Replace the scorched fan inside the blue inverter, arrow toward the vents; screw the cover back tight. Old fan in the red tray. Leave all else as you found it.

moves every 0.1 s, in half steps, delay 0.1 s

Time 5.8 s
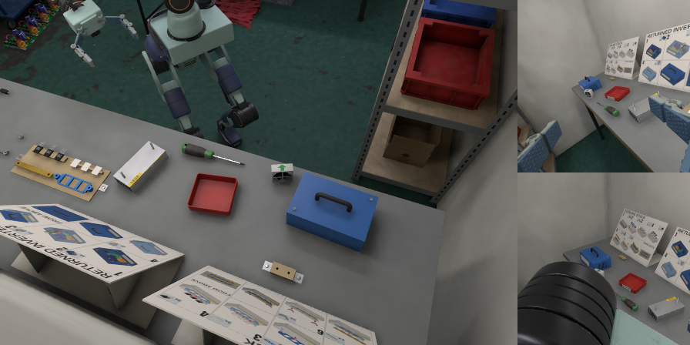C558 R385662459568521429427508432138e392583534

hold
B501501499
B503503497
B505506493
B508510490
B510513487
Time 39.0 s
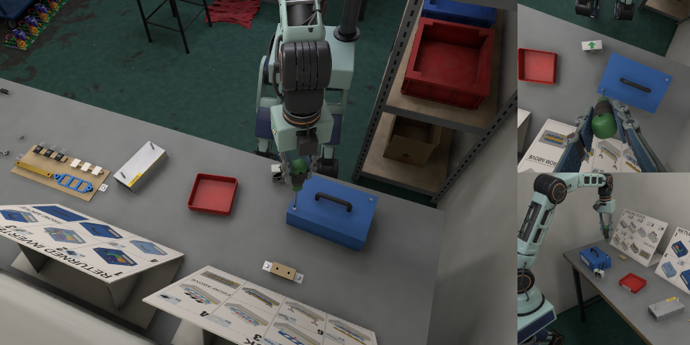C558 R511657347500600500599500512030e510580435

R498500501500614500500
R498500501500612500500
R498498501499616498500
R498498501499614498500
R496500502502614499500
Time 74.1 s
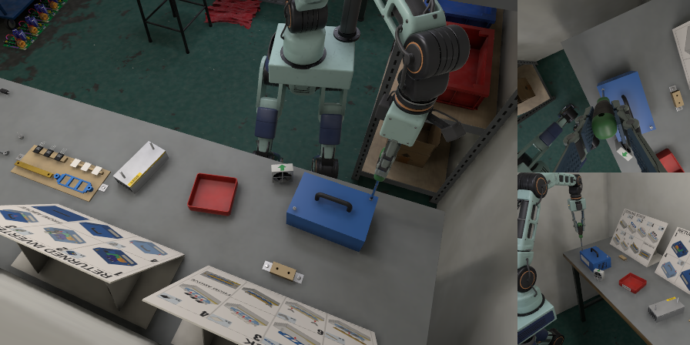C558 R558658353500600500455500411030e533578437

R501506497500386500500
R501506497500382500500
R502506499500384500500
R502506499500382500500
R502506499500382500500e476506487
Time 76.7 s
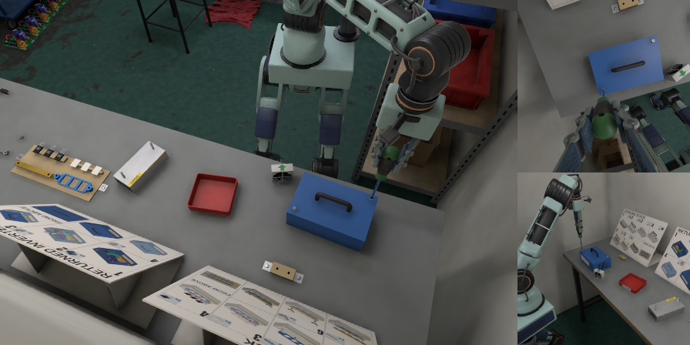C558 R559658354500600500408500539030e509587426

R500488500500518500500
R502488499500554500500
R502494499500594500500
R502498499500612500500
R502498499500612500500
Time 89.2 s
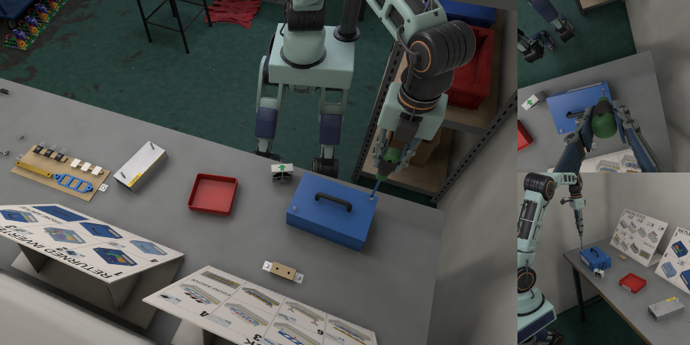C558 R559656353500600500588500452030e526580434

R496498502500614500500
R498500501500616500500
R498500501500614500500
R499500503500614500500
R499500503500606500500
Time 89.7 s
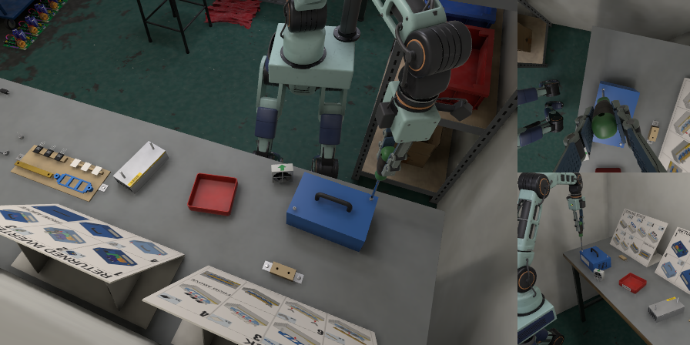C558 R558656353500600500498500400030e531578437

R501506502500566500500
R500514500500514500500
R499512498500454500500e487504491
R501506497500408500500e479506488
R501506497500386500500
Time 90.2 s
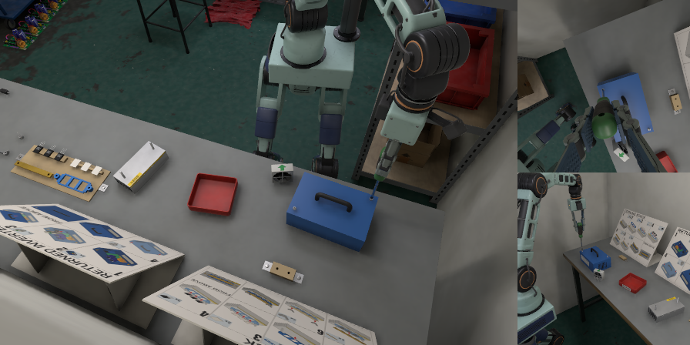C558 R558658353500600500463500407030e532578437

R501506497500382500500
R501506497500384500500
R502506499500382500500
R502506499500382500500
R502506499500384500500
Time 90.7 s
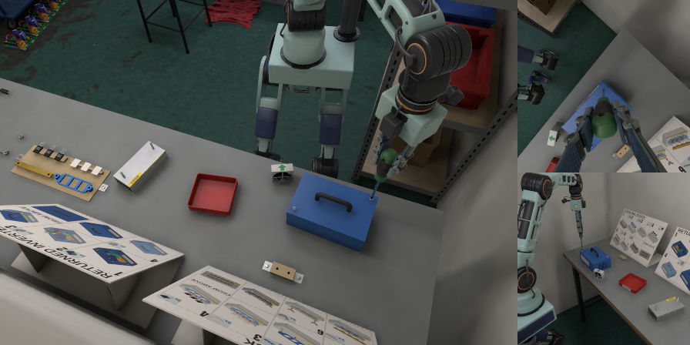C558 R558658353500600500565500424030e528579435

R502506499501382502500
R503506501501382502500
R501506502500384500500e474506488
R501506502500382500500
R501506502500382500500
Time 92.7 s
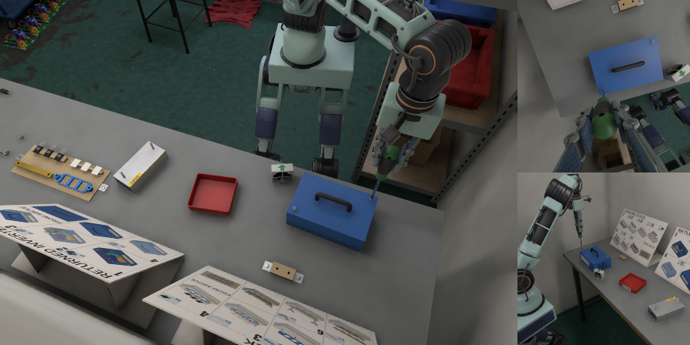C558 R559657354500600500408500539030e509587426

R500488500500552500500
R502494499502586499500e516492506
R504500498502602499500
R502500499500606500500
R502498499500608500500
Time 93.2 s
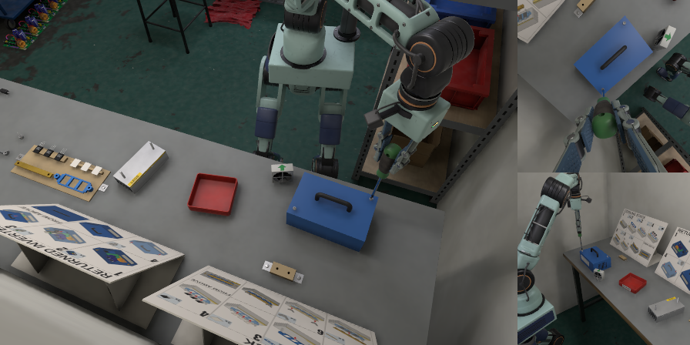C558 R559656354500600500444500583030e512585428

R502498499500606500500
R501500497500606500500
R499500498500606500500
R499500498502606499500e515496504
R499500498502604499500
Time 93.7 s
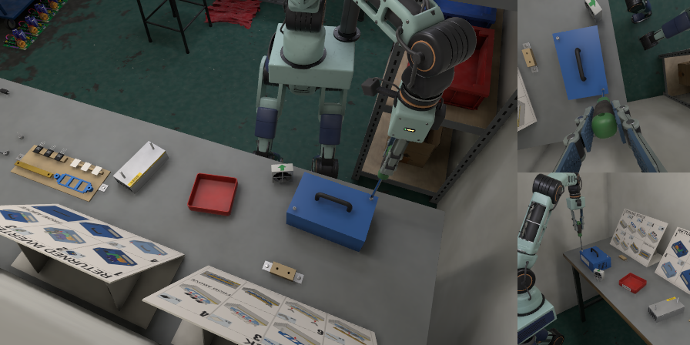C558 R559656353500600500541500591030e519582431

R498500496500604500500
R499498498500606500500
R499498498500606500500
R497500499500606500500
R497500499500604500500
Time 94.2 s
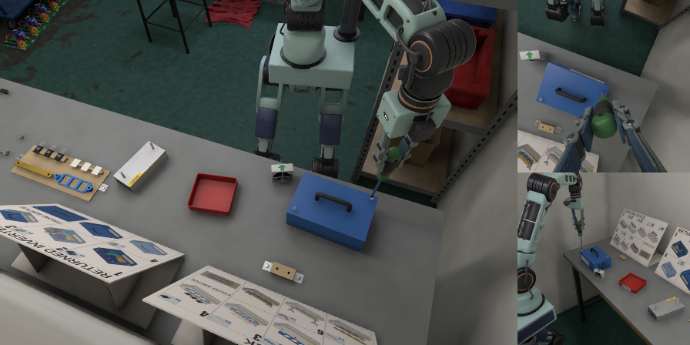C558 R559656353500600500599500514030e524580433

R498502501500600500500
R500506500500560500500
R500512500500514500500
R500510500500458500500e485504492
R501506502500416500500
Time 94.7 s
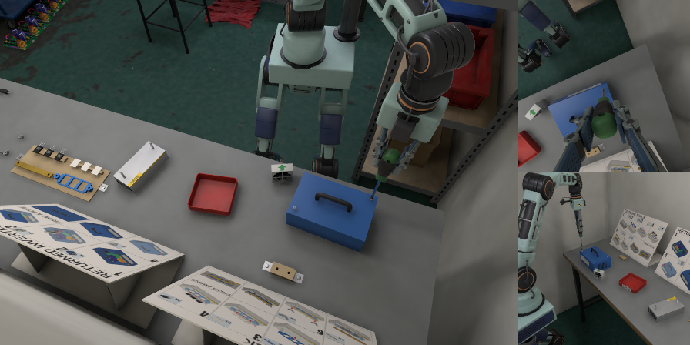C558 R559657352500600500587500451030e527580434

R500506500502396499500
R500506500502392499500
R501506502500390500500
R502506504500390500500
R501506502501392502500
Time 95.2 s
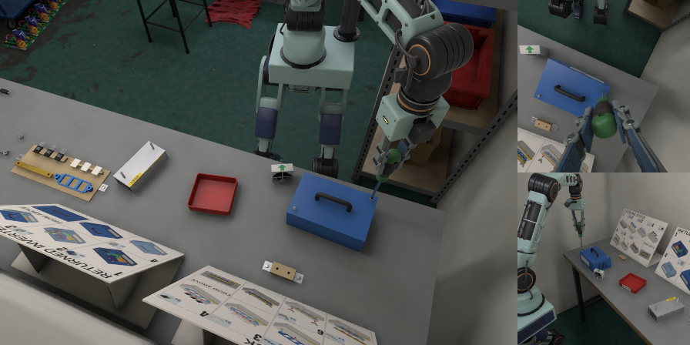C558 R559657353500600499592500539030e522581432

R501506502501392502500
R499506503500392500500
R499506503500390500500e472512489
R498506501500390500500
R498506501500390500500
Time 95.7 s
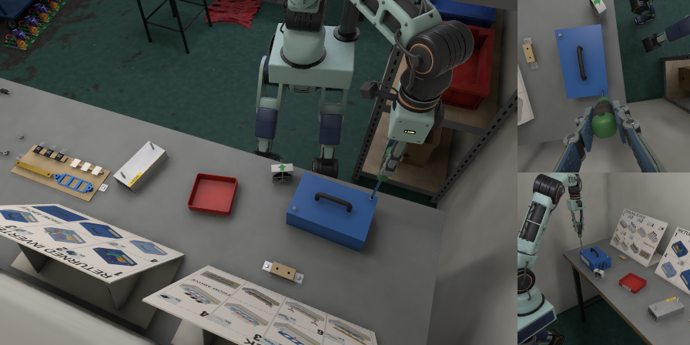C558 R559657353500600499516501599030e517583430

R496506502500390500500
R498506501500390500500
R498506501500392500500
R497506499500392500500e472520482
R497506499500392500500
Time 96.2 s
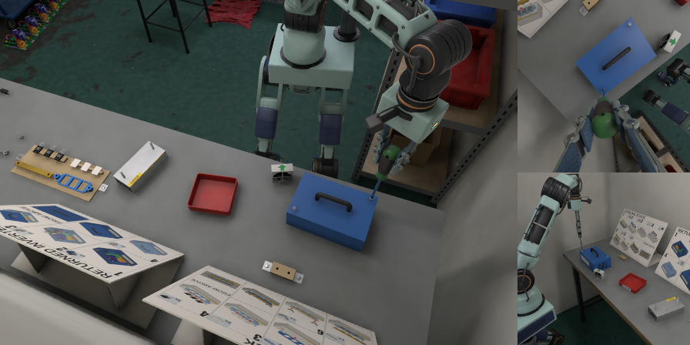C558 R559657354500600499424500565030e511586428

R496506500502392499500
R497506499500392500500
R497506499500400500500
R497506499500436500500
hold
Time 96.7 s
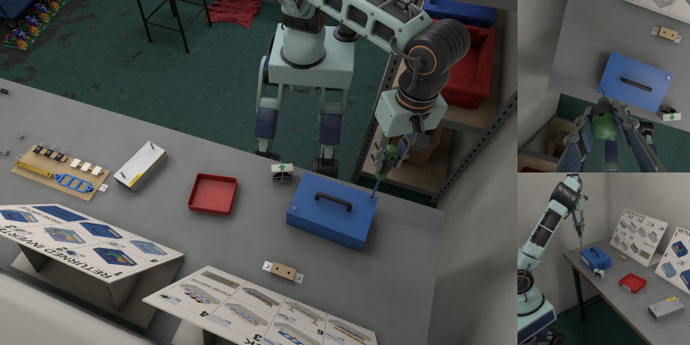C558 R559657354500600499404500471030e505591423

R499506498
hold
R499502498
R500488500500504500500
R496470502502516499500
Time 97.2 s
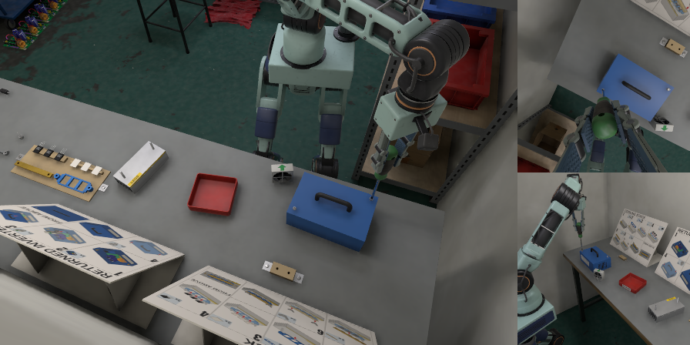C558 R559657354500600500407500463030e504591423

R482456509500550496500e492480521
R466454516500584491500
R453460522503596488500
R449472524505600487500
R442486527507602488500
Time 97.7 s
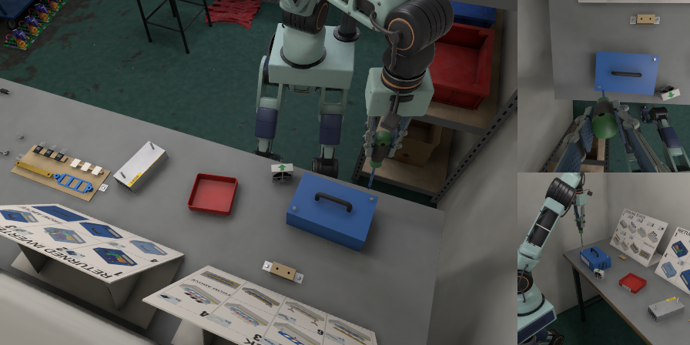C558 R552647357506600499402506517030e501584432

R437496530507600488500
R434500529509598487500
R432504530513600485500
R432504530515598486500
R431504528517598485500
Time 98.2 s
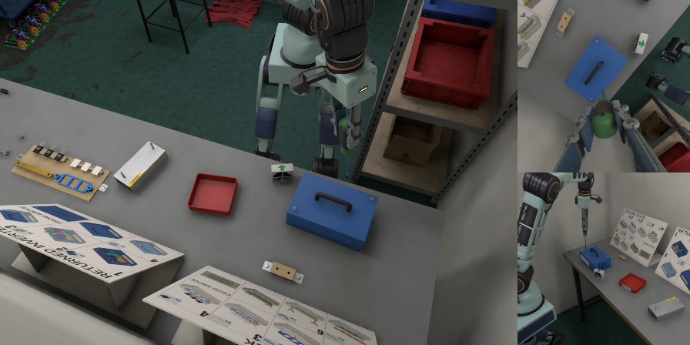C558 R535646365517598495460511591030e499574453

R433506527519596484500
R434506529521594483500
R430506529523598483500
R430506529525596482500
R431508528526594481500
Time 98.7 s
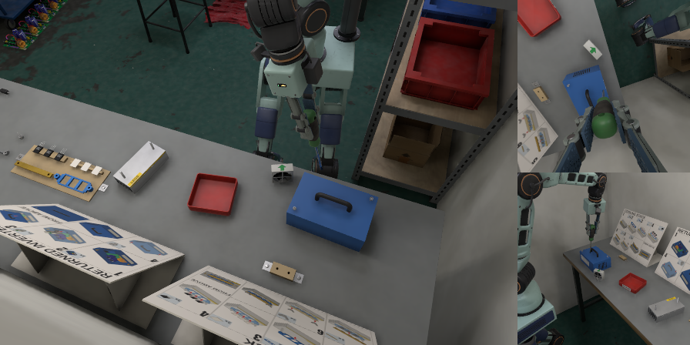C558 R516648373527596492551493586030e504569465

R430508529529594482500
R430508529531594481500e485502511
R430510529533594480500
R430510531534592477500
R432510530535590477500
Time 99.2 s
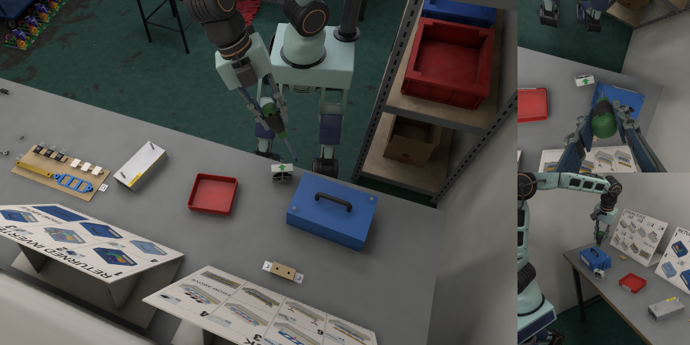C558 R496650381536593489593464508030e502568469

R430510531538590478500
R428510530540590477500
R430510531542588476500
R432512530543588475500
R432514530546588476500
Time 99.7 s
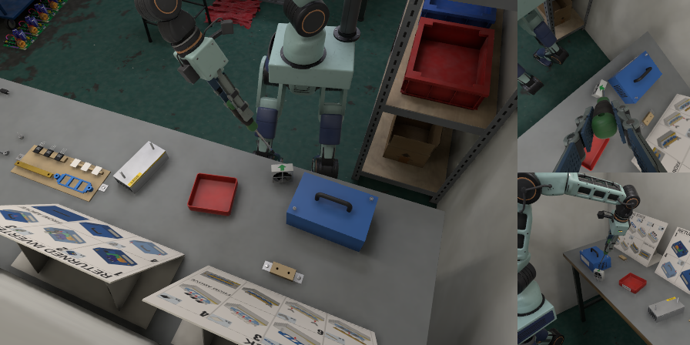C558 R477653389546588486553460425030e495571468

R435516531544582477500
R440524528541572478500e457518498
R448536525533558482500
R460550519523540487500
R473564513512524492500
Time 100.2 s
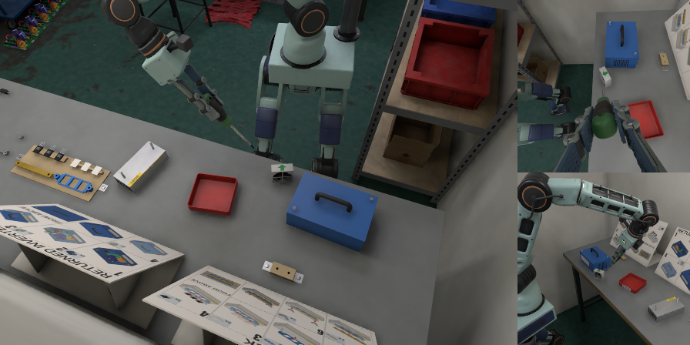C558 R460659397554583484481493402030e484575467

R478576510505512497500
R482580509503504501500
R484578508
R481570507
R474558510
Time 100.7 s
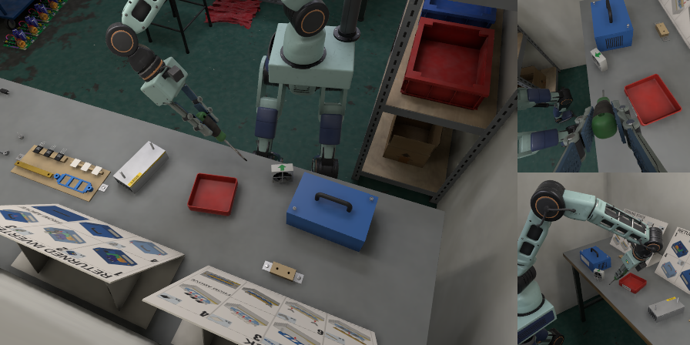C558 R454679400555582483469500405030e475581464

R467548514
R464548513
R468550511
R473550508
R475554508
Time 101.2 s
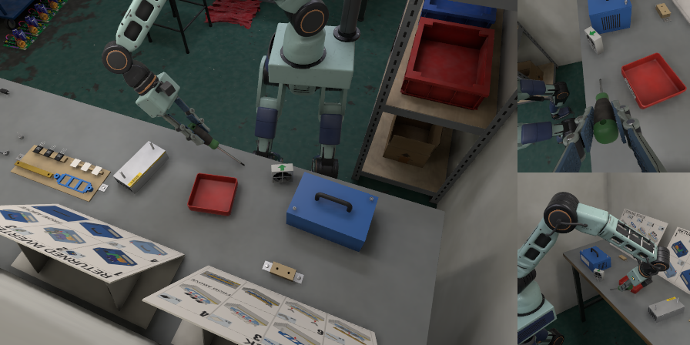C558 R446693403556581482470500405031e465589462

R478556506
R480554505e474528501
R486548504e480522501
R490540502
R494534501
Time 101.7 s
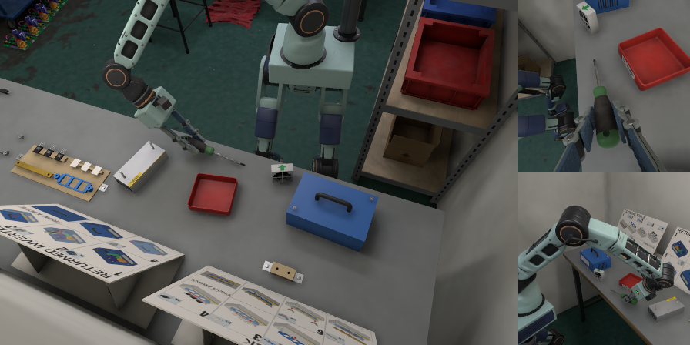C558 R440706405556581482470500405031e457598461

R494532501
R496518500
R498508501502502504515
hold
hold
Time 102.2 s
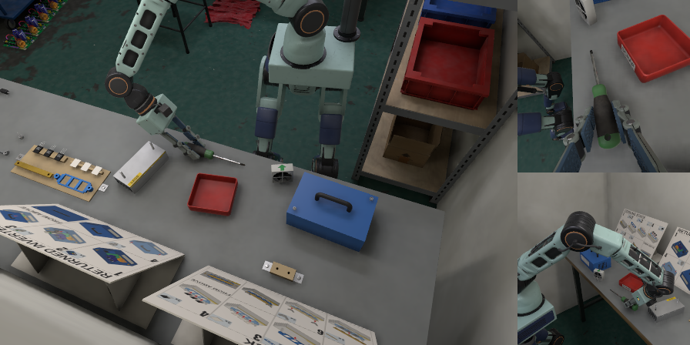C558 R439712405556581482469500405030e455601460

hold
hold
hold
R500480500
R500458500
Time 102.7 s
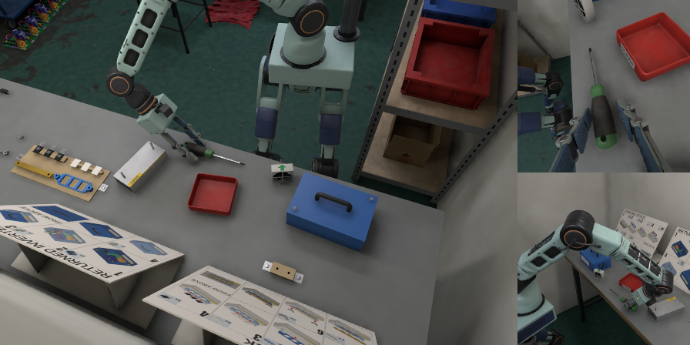C558 R439712405554582482469500405046e455601460

R500434500
R502420499500498500500
R504416498496496502500
R509422496493490503540
R517434490488480508540
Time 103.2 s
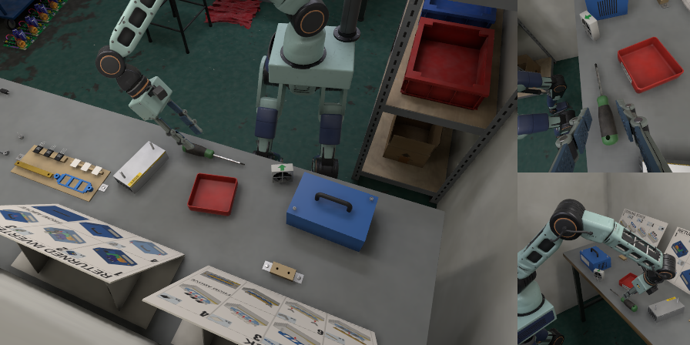C558 R439695405554582482470499405046e462592463

R528450484480470514540
R540466477469456519540
R551482471463444524540e535468523
R558494468459436530535
R562498466456430534500
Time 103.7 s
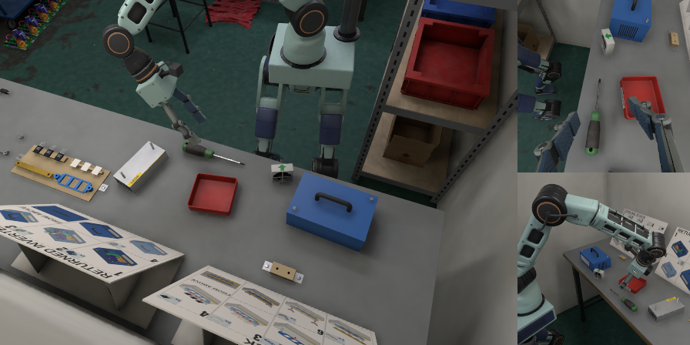C558 R448682400547586480506474403093e473582467

R562500466458428533500
R562502464461426534500
R562500464463426538500
R562498466465426539500
R563500465468424540500
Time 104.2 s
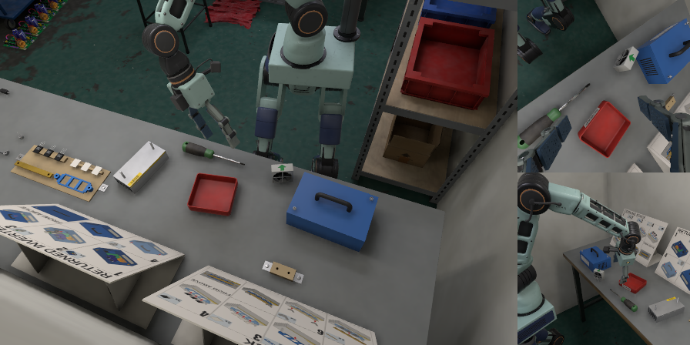C558 R465683390534590474573457447113e485574471

R563500465471426541500e536484510
R562500466472426540500
R563500465473424542500
R561500465476426542500
R562500464479424545500
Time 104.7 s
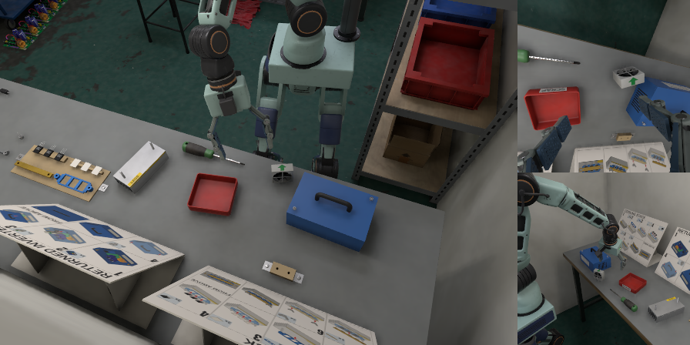C558 R482683381519592467597488522113e495570473

R562500466484426545500
R562500466484426545500
R563500465487424546500
R563498465490426549500
R562498464493428550500
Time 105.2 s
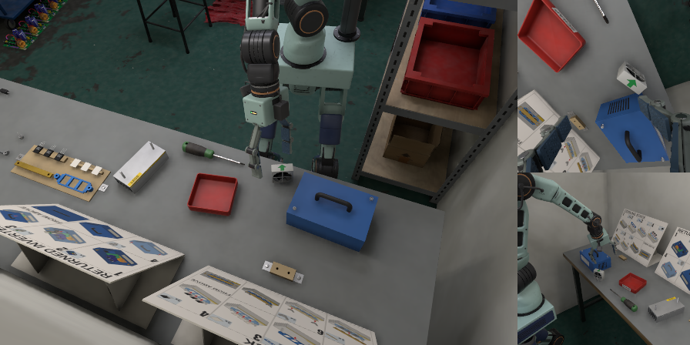C558 R499683371505592461553531579113e503568470

R563500465493428550500
R561500465495428551500
R562500466498428552500
R562500466501430553500
R562498466503430554500
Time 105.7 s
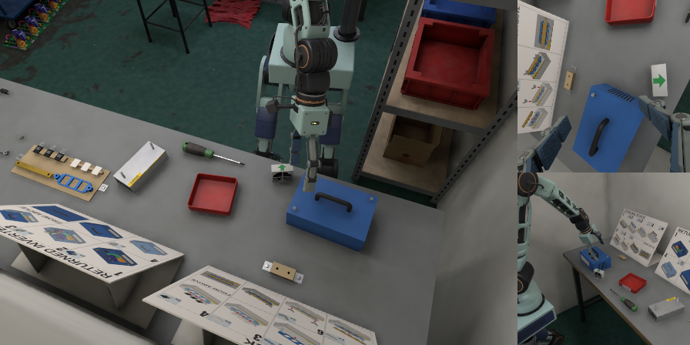C558 R517683362491589455471541586113e510568463

R562498464506430555500
R559500465506432555500e500520445
R549500472504446545500
R533498480504462531500
R517498490501478517500
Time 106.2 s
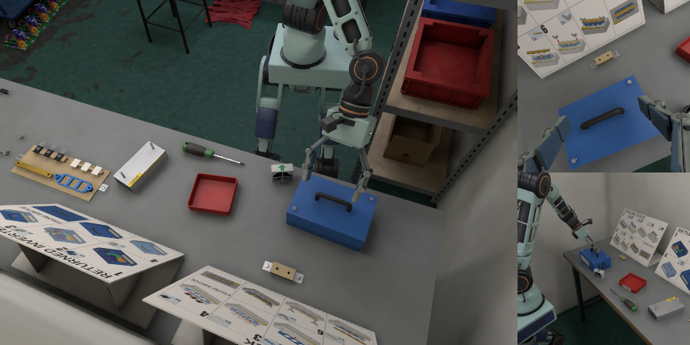C558 R533683353478583449413507549113e512572449

R505500497
hold
hold
R500516500
R500532500
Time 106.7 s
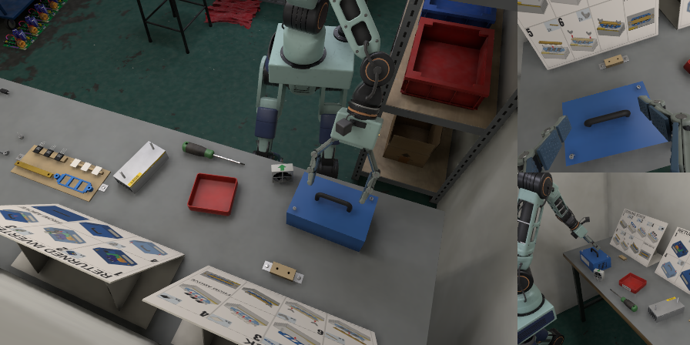C558 R535682351477582447408500540113e512573447

R500544500
R503548501500498500500
R502544499
R500534500
R501518502
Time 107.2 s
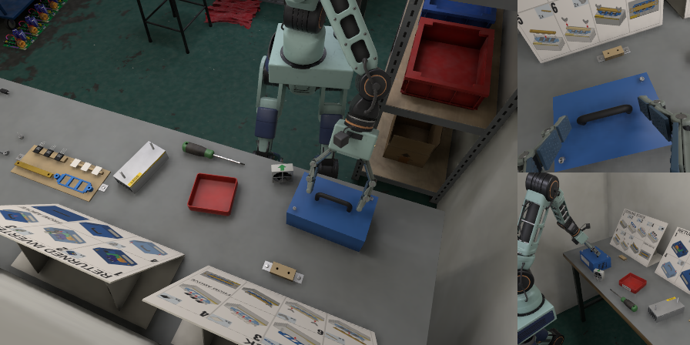C558 R535693351477582447408500540113e512577440

R501506502
hold
hold
R500500500500500500460
R500500500500500500460
R500500500500500500460
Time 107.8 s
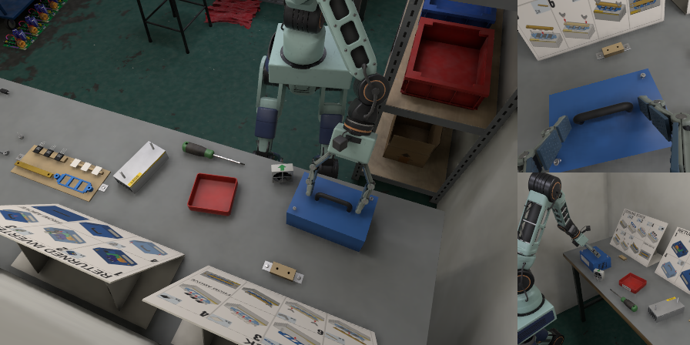C558 R535696351477582447408500540113e512578438

R499500498500500500460
R500500500500500500460
R500500500500500500490
R500500500500500500490
R500500500500500500490
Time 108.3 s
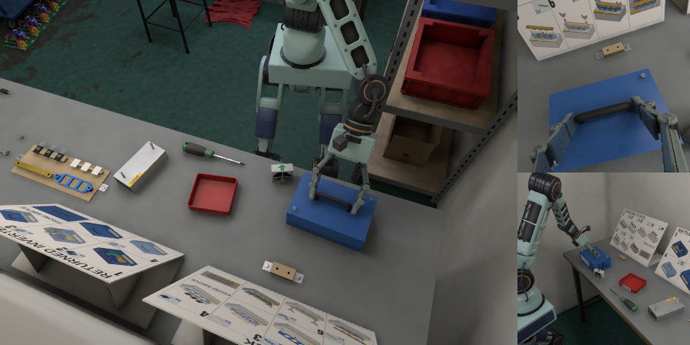C558 R535696351477582447408500540094e512578438

R500498500
R500494500
R500488500
R500482500
R500484500
R500490500
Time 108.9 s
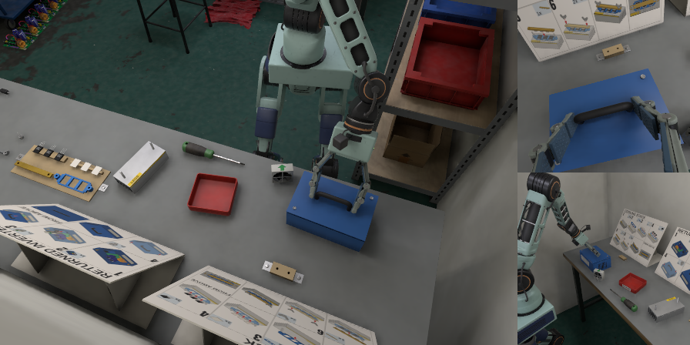C558 R535694351477582447408500540094e512577440

hold
hold
R503480501
R505464496
R513460472
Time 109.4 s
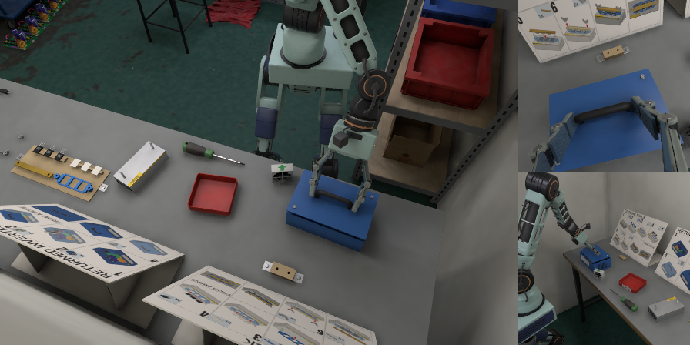C558 R535691351477582447408500540094e512576442

R523472441e491522462
R534486417
R539496409
R539498406497500499500
R539498406
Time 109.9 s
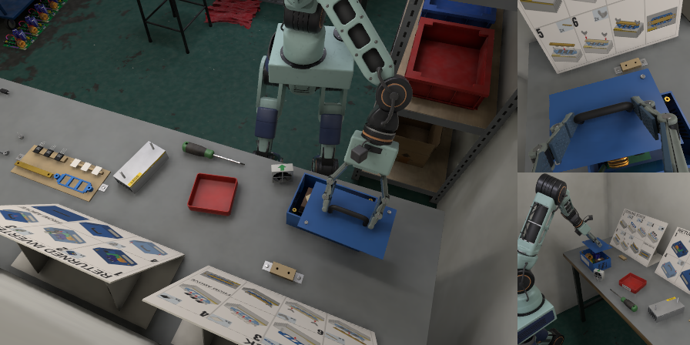C558 R542685334477582448408499540094e512583430

R540498403
R541500405
R538504413497500499500
R532514423
R520534449e524554462
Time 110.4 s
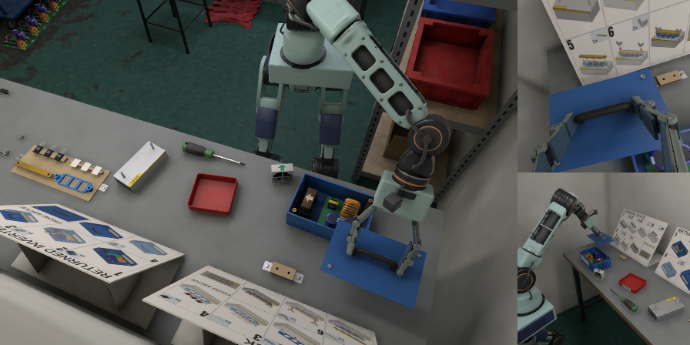C558 R553686309477583449409499541094e520600412

R511552472e511544472
R505564487
R502572495
R500570500
R501560502
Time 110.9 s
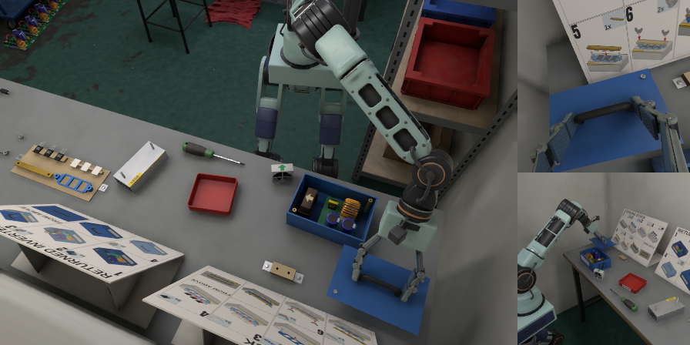C558 R556701301477582448409500541094e524613404

R501544502
R501530502
R498514501
R500504500500500500518
R500502500500500500500
